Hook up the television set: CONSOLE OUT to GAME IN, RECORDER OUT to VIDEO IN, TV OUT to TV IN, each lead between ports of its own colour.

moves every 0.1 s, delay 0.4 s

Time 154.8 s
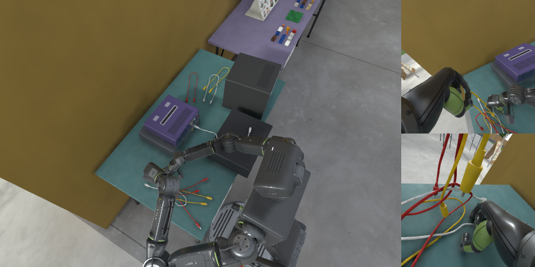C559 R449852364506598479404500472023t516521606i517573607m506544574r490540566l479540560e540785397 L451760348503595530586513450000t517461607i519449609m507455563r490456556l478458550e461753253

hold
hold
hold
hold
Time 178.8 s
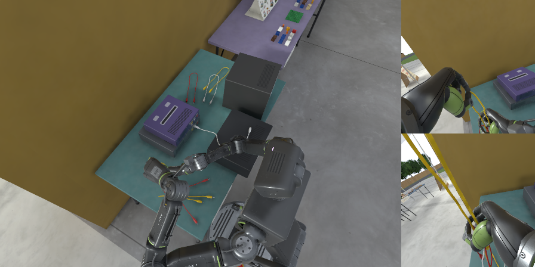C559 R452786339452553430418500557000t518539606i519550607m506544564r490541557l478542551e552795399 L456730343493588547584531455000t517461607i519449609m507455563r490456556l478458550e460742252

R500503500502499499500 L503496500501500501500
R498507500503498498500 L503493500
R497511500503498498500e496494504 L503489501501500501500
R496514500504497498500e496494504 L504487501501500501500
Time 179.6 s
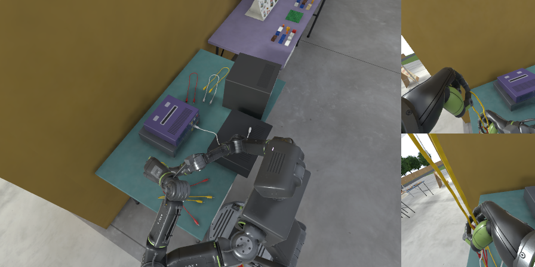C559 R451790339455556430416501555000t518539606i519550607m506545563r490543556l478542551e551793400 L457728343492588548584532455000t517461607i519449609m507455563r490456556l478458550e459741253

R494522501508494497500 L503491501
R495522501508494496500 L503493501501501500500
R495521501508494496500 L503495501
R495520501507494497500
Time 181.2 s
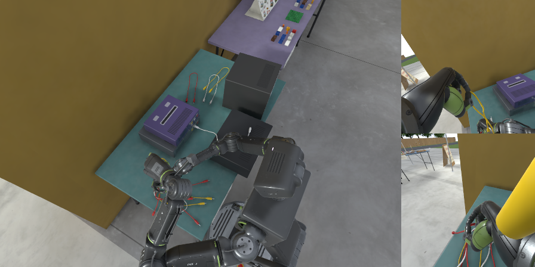C559 R443816341479579442406500534000t518539606i519550607m506545563r490543556l478542551e543786399 L458720344491586551583535456000t517461607i519449609m507455563r490456556l478458550e459737255

hold
hold
hold
hold
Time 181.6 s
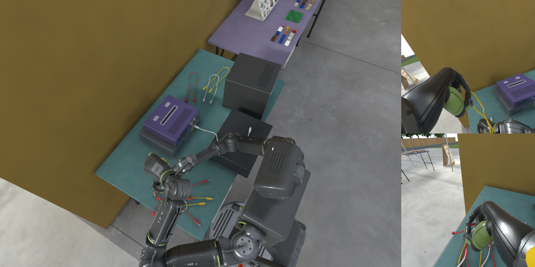C559 R443816340479579442406500534000t518539606i519550607m506545563r490543556l478542551e543786399 L458720344491586551583535456000t517461607i519449609m507455563r490456556l478458550e459737255

hold
hold
hold
hold
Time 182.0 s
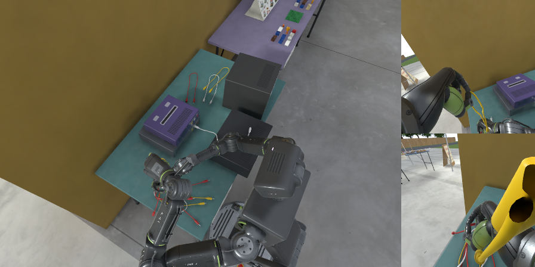C559 R443816340479579442406500534000t518539606i519550607m506545563r490543556l478542551e543786399 L458720344491586551583535456000t517461607i519449609m507455563r490456556l478458550e459737255

hold
hold
hold
hold
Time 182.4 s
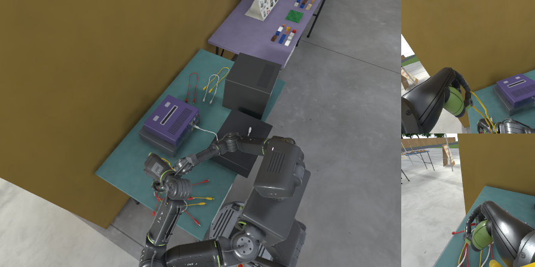C559 R443816340479579442406500534000t518539606i519550607m506545563r490543556l478542551e543786399 L458720344491586551583535456000t517461607i519449609m507455563r490456556l478458550e459737255

hold
hold
hold
hold
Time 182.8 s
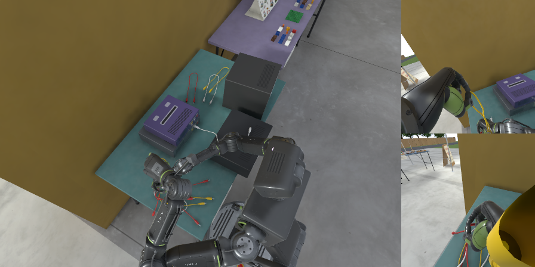C559 R443816340479579442406500534000t518539606i519550607m506545563r490543556l478542551e543786399 L458720344491586551583535456000t517461607i519449609m507455563r490456556l478458550e459737255

hold
hold
hold
hold
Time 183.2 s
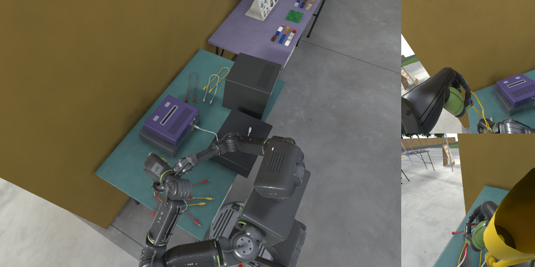C559 R443816340479579442406500534000t518539606i519550607m506545563r490543556l478542551e543786399 L458720344491586551583535456000t517461607i519449609m507455563r490456556l478458550e459737255

hold
hold
hold
hold
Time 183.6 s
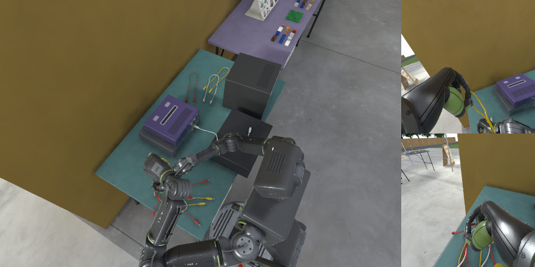C559 R443816340479579442406500534000t518539606i519550607m506545563r490543556l478542551e543786399 L458720344491586551583535456000t517461607i519449609m507455563r490456556l478458550e459737255

hold
hold
hold
hold
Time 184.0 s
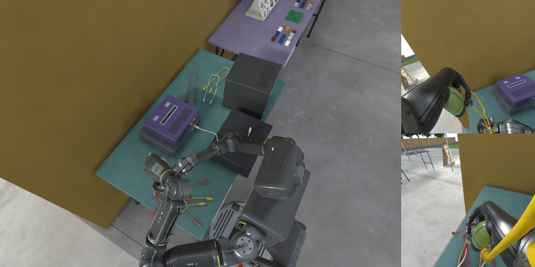C559 R443816340479579442406500534000t518539606i519550607m506545563r490543556l478542551e543786399 L458720344491586551583535456000t517461607i519449609m507455563r490456556l478458550e459737255

hold
hold
hold
hold
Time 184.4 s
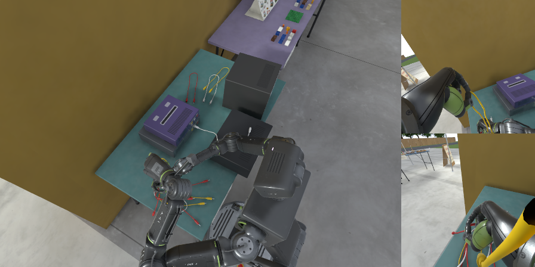C559 R443816340479579442406500534000t518539606i519550607m506545563r490543556l478542551e543786399 L458720344491586551583535456000t517461607i519449609m507455563r490456556l478458550e459737255

hold
hold
hold
hold
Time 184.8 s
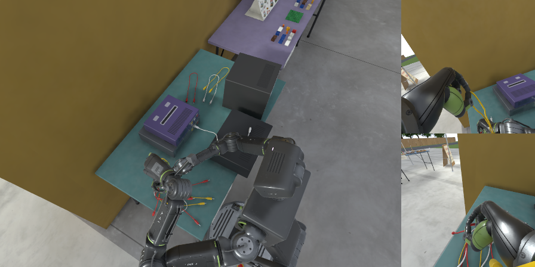C559 R443816340479579442406500534000t518539606i519550607m506545563r490543556l478542551e543786399 L458720344491586551583535456000t517461607i519449609m507455563r490456556l478458550e459737255

hold
hold
hold
hold
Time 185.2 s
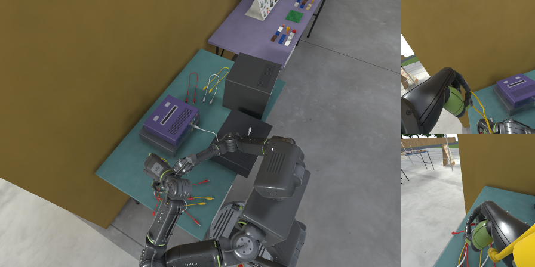C559 R443816340479579442406500534000t518539606i519550607m506545563r490543556l478542551e543786399 L458720344491586551583535456000t517461607i519449609m507455563r490456556l478458550e459737255

hold
hold
hold
hold
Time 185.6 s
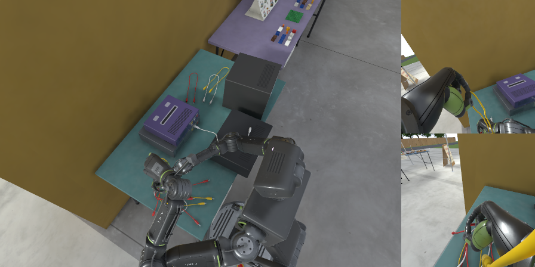C559 R443816340479579442406500534000t518539606i519550607m506545563r490543556l478542551e543786399 L458720344491586551583535456000t517461607i519449609m507455563r490456556l478458550e459737255

hold
hold
hold
hold
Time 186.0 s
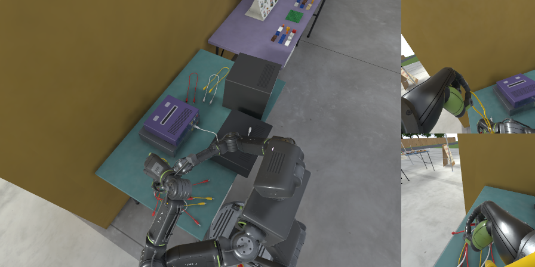C559 R443816340479579442406500534000t518539606i519550607m506545563r490543556l478542551e543786399 L458720344491586551583535456000t517461607i519449609m507455563r490456556l478458550e459737255

hold
hold
hold
hold
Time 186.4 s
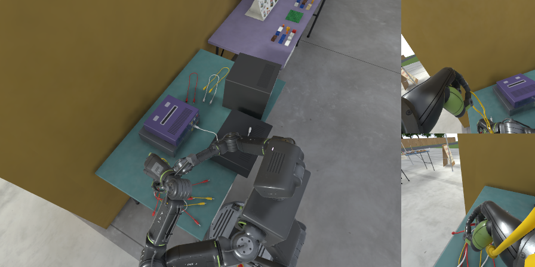C559 R443816340479579442406500534000t518539606i519550607m506545563r490543556l478542551e543786399 L458720344491586551583535456000t517461607i519449609m507455563r490456556l478458550e459737255

hold
hold
hold
hold
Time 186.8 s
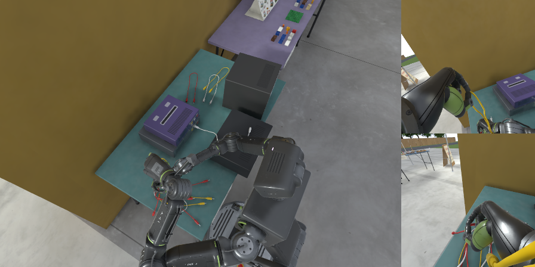C559 R443816340479579442406500534000t518539606i519550607m506545563r490543556l478542551e543786399 L458720344491586551583535456000t517461607i519449609m507455563r490456556l478458550e459737255

hold
hold
R503496501e499496503
R508484506501501500500t502515491i503487490m500500501r500500501e500491511
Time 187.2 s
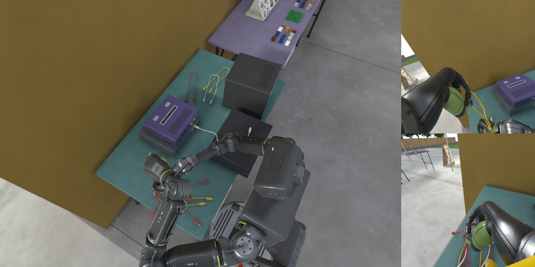C559 R443816340479579442406500534000t518539606i519550607m506545563r490543556l478542551e543786399 L458720344491586551583535456000t517461607i519449609m507455563r490456556l478458550e459737255

R514471514502501499500t501505497i501499496m500501504r500500503l501498503e504489518
R523468523502502499500t500494500i499511500m500499509r500498507l501498506e511490524
R531470530503502499500t500490502i498515500m500498509r500498508l501498507e519489530
R535473534503502499500t499487503i497515501m500498507e524489532
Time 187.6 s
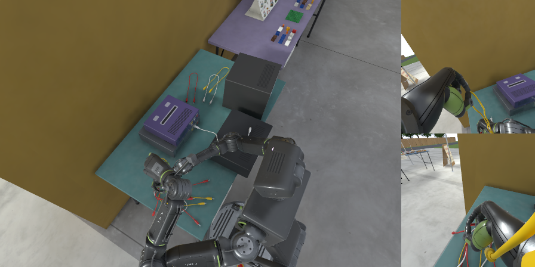C559 R443816341479579442406500534000t518539606i519550607m506545563r490543556l478542551e543786400 L458720344491586551583535456000t517461607i519449609m507455563r490456556l478458550e459737255

R535474534502502499500t500494501i499507501r500499503l500499502e526487531
R535475534502502498500t500499499i500501500l500500501
R534475534i500499500l500500501
R535476534502501499500i500499500
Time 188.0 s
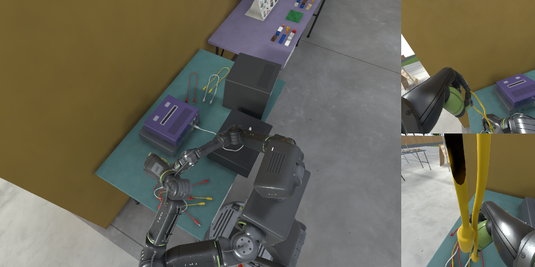C559 R454802351478582447407499538006t518532607i518562607m506544572r490541564l479540558e551780413 L458720344491586551583535456000t517461607i519449609m507455563r490456556l478458550e459737255

R535475534502502499500
R535475533
R535475534501501498500
R534476534502501498500e537475519
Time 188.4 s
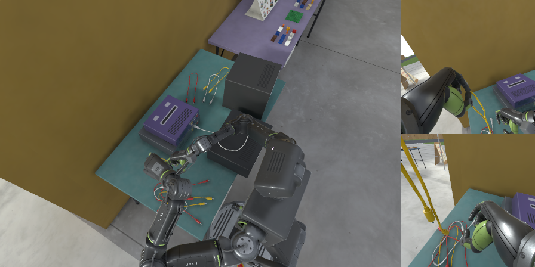C559 R470792366477584450409500540011t518529606i518566607m506543574r490540566l479539559e565774426 L458720344491586551583535456000t517461607i519449609m507455563r490456556l478458550e459737255

R534475533502501499500e540474516 L500500501
R534475534502501499500e542476512 L497504509
R535475534502501499500e543475508 L494508520
R534476533501501499500e545475505 L490509531500501500500
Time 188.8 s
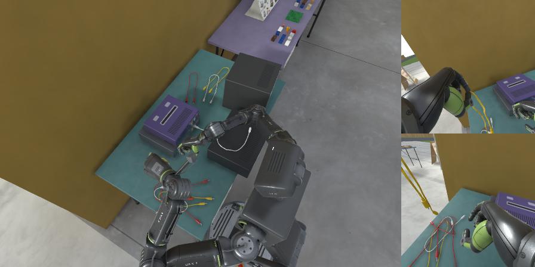C559 R483782379477585452410500543011t518529606i518566608m506543574r490540566l479539560e577768433 L459720344491586551583535456000t517461607i519449609m507455563r490456556l478458550e459737255

R534475534501502499500 L487507539501501500500t503484490i504516487m500500499
R534475534502502498500 L486505543501501500500t502487492i503514490r499500499
R534475533 L486502542t503485490i504515488
R534475532501501499500 L487499537501500500500t503483489i504517486
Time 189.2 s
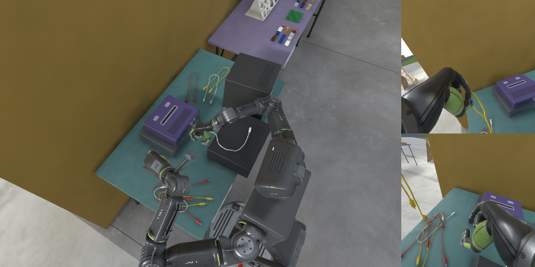C559 R498772394477587456411499545011t518529606i518566608m506543574r490540566l479539560e596757438 L457722348491586551583534456000t517461607i519449609m507455563r490456556l478458550e459738258

R534476532502502499500 L490498529t503481488i504518485m500500501
R533475532502502499500 L494498515t504480486i505519483
R532475531502502498500 L498499503
R529478527503502498500 Lt503482488i504518485
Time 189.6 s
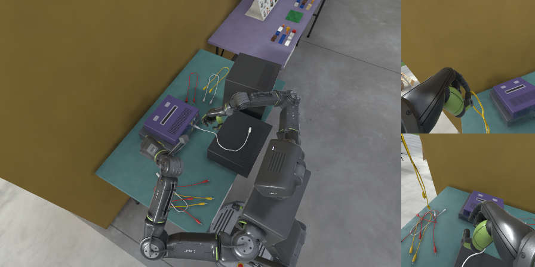C559 R515760411478588458412500547011t518529606i518566608m506543574r490540566l479539560e620743435 L450725369493586551582534454000t517461607i519449609m507455562r489456555l478458550e459739275

R524482522 Lt502486491i503514489m500500499
R514490512501501499500 Lt502490494i503511492
hold
R500499499 L500499499500501500500
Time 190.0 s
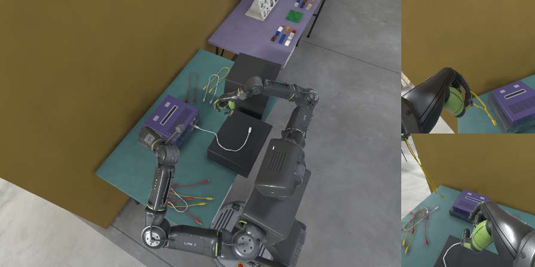C559 R528751424478589461413500550011t518529606i518566608m506543574r490540566l479539560e632736430 L448725376493586551582534454000t517461607i519450609m507455563r489456555l478458550e459739278

Lm500500501
hold
hold
hold
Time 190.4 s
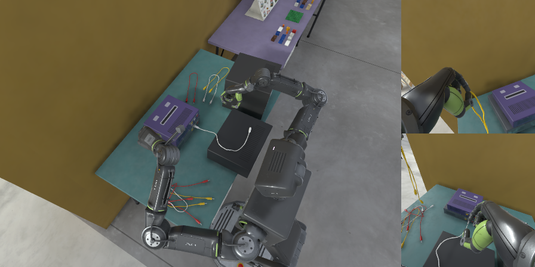C559 R535747430478590463414500551011t518529606i518566608m506543574r490540566l479539560e636733427 L448725376492585551582535454000t517461607i519450609m507455562r489456555l478458550e459739278

R500499498 L501498497
R500499497 L500498496
hold
hold
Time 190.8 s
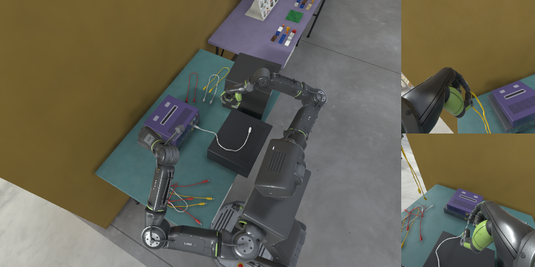C559 R535747430478591463414500551011t518529606i518566608m506543574r490540566l479539560e636733427 L448725376493586551582535454000t517461607i519449609m507455563r489456555l478458550e459739278

hold
hold
hold
R500499498
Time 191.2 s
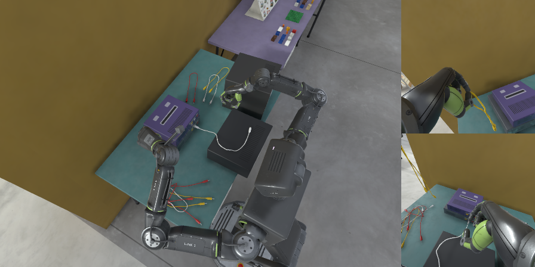C559 R535747429478590463414500551011t518529606i518566608m506543574r490540566l479539560e636733427 L448725375493586551582535454000t517461607i519449609m507455563r489456555l478458550e459739278

B498498500
B493493500
B486486500
B479479500
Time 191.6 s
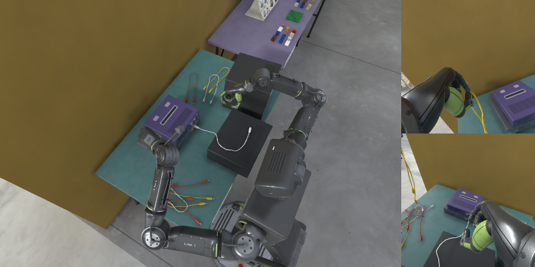C559 R535747429478590463414500551011t518529606i518566608m506543574r490540566l479539560e636733427 L448725375493586551582535454000t517461607i519449609m507455563r489456555l478458550e459739278

B473472500
B467466500
B463462500
B459458500
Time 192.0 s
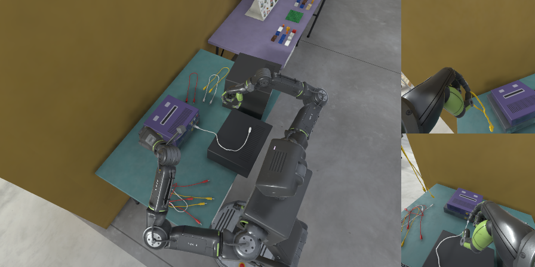C559 R539747430479591463414501551011t518529606i518566608m506543574r490540566l479539560e644732429 L452725376493585551582534454000t517461607i519449609m507455563r489456555l478458550e466739280

B456455500
B454453500
B452452500
B453452500
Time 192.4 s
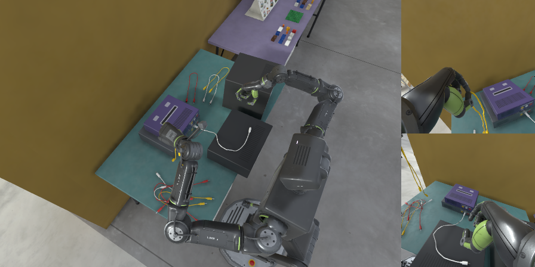C559 R561746436478591463414500551011t518529606i518566608m506543574r490540566l479539560e667732435 L475725382493585551582535454000t517461607i519449609m507455563r489456555l478458550e489739286

B454453500
B456456500
B460459500
B464463500
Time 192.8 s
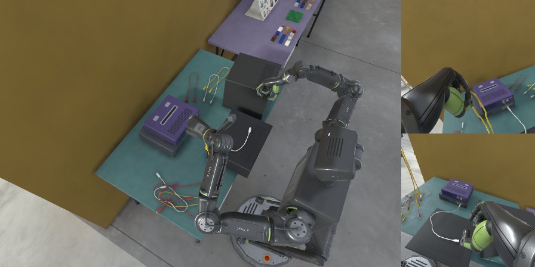C559 R589747444478590463414500551011t518529606i518566608m506543574r490540566l479539560e695733443 L503725390493586551582535454000t517461607i519449609m507455563r489456555l478458550e517739293

B469468500
B474474500
B480480500
B488488500
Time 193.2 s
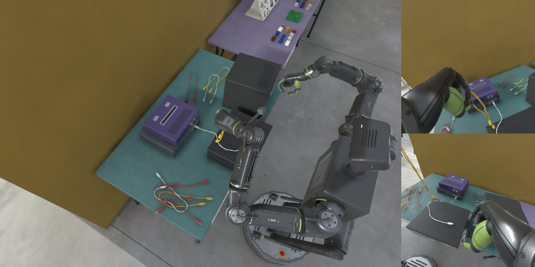C559 R616747451478590463414500551011t518529606i518566608m506543574r490540566l479539560e719733450 L529725397493586551582535454000t517461607i519449609m507455563r489456555l478458550e542739300

B495494500
hold
R497499499
hold
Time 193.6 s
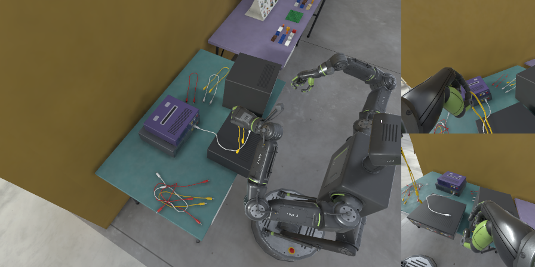C559 R630747455478590463414500551011t518529606i518566608m506543574r490540566l479539560e731733453 L544724400493586551582535454000t517461607i519449609m507455563r489456555l478458550e554739303

hold
hold
hold
hold
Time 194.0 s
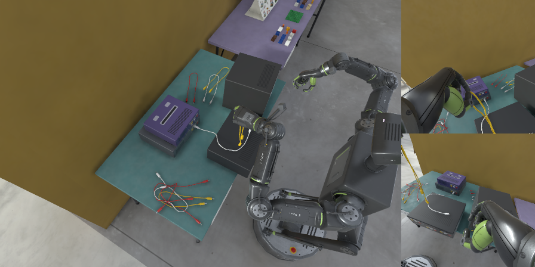C559 R630747455479591463414500551011t518529606i518566608m506543574r490540566l479539560e731733453 L543725400493586551582534454000t517461607i519449609m507455563r489456555l478458550e555739303

hold
hold
hold
hold
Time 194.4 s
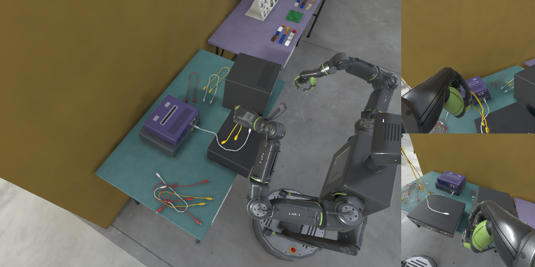C559 R631747455478590463414500551011t518529606i518566608m506543574r490540566l479539560e732733453 L544725401493586551582535454000t517461607i519449609m507455563r489456555l478458550e555739303

hold
hold
hold
L497499509
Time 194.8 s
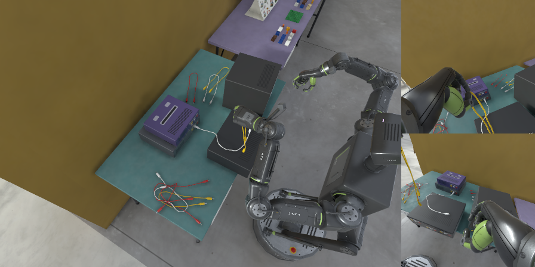C559 R630747455479591463414500551011t518529606i518566608m506543574r490540566l479539560e732733453 L544725401493586551582534454000t517461607i519449609m507455563r489456555l478458550e555739303

L493499520
L489499530
L487498536501501500500
L487498536t502488493i503512491
